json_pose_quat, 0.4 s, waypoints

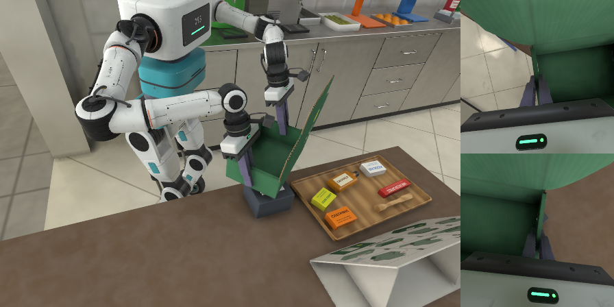R 493 -356 917, 31 -4 -95, -14 -99 -1, 9. L 532 -114 949, 30 -4 -95, -14 -99 -1, 9. Base. Camera 603 -895 1502, -23 71 -67, 93 37 6
{"right": {"position": [0.493, -0.356, 0.917], "rotation": [0.008, 0.985, -0.069, 0.158], "gripper": 0.009}, "left": {"position": [0.532, -0.114, 0.949], "rotation": [0.007, 0.986, -0.068, 0.154], "gripper": 0.009}, "base": [0.000, 0.000, 0.000]}

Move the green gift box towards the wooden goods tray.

{"right": {"position": [0.493, -0.355, 0.918], "rotation": [0.009, 0.985, -0.069, 0.157], "gripper": 0.000}, "left": {"position": [0.531, -0.118, 0.951], "rotation": [0.010, 0.985, -0.069, 0.158], "gripper": 0.000}, "base": [0.000, 0.000, 0.187]}
